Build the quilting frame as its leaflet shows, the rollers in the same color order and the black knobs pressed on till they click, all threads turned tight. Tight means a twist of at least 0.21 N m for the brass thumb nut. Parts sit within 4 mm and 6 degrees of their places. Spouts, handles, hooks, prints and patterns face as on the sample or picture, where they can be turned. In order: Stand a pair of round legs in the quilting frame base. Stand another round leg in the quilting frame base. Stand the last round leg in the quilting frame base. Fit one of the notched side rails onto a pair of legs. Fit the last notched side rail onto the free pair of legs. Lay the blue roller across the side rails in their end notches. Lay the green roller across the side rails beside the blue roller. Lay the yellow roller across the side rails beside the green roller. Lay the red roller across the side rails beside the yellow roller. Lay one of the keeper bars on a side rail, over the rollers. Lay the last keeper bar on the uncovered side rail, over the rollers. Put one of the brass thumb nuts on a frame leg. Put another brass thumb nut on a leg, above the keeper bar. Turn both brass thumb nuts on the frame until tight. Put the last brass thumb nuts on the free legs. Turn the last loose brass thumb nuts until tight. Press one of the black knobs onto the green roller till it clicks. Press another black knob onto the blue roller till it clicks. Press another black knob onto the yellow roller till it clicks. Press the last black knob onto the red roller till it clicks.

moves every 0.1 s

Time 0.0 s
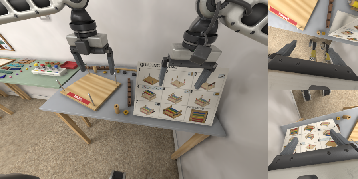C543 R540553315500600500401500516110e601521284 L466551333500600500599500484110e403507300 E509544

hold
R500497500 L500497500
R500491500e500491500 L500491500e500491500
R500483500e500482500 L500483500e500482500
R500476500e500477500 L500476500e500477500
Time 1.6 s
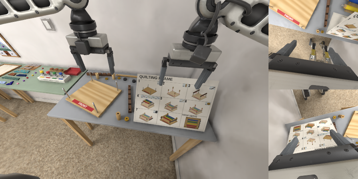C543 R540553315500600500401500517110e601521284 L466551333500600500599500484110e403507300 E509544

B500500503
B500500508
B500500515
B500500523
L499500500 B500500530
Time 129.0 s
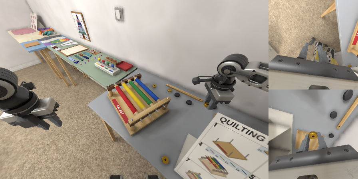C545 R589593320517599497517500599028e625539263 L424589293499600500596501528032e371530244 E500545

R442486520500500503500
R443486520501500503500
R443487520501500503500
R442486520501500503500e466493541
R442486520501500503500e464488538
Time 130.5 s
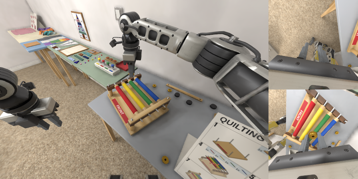C545 R497571354502600499517501598028e554528309 L424589293499600500596501528032e371530244 E500545

R472493510501499502500
R488497505
R498500502
hold
hold
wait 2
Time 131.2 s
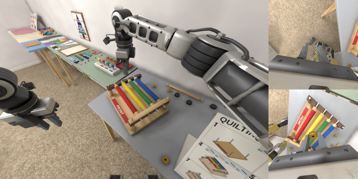C545 R492570356500600500517500599028e545526308 L424589293499600500596500528032e371530244 E500545

B500500496
B500500489
B500500481
B500500473
R501500500 B500500465
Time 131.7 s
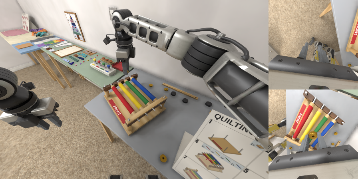C545 R492570356500600500517500599028e545526308 L424589293500600500596500528032e371530244 E500545

R501500500500501500500 L501500501 B500500458
B501500451
B501500444
R501500501 B500500438
B500500433
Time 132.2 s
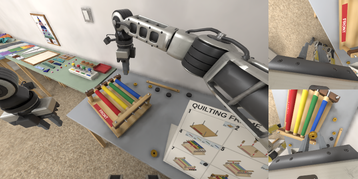C545 R492570356500600500517500598028e545526308 L424589293500600500596500528032e371530245 E500545

B500500428
B500500424
B501500421
R501499499 B501500419
B500500418
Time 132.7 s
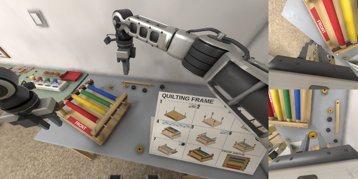C545 R492570356500600500517500598028e546526308 L424589293499600500596501528032e371530245 E500545

B500500417
B501500417
B501500419
L500500501 B500500421
B500500423
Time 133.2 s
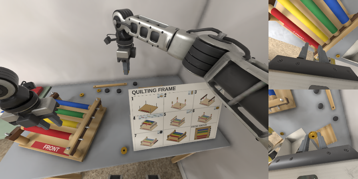C545 R493570356500600500517500598028e546526308 L424589293499600500596501528032e371530245 E500545

B500500426
B501500430
R499500500 B501500435
B500500441
L500500499 B500500448
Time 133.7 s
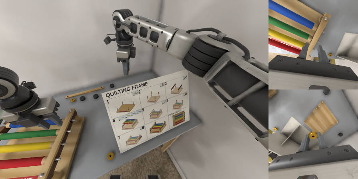C545 R492570356500600500517500598028e545526308 L424589294499600500596501528032e371530245 E500545

B500500455
B500500461
R499500500 B500500469
B500500477
L499500499 B500500485
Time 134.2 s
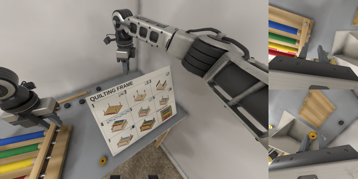C545 R492570356500600500517500598028e545526308 L424589293499600500596501528032e371530245 E500545

R499500500 B500500493
hold
hold
hold
hold
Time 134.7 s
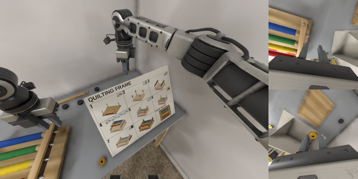C545 R492570356500600500517500598028e545526308 L424589293499600500596501528032e371530244 E500545

L492502513500507500500
L484504527500516500500
L477506539500523500500
L473507546500527500500
L471507550500528500500
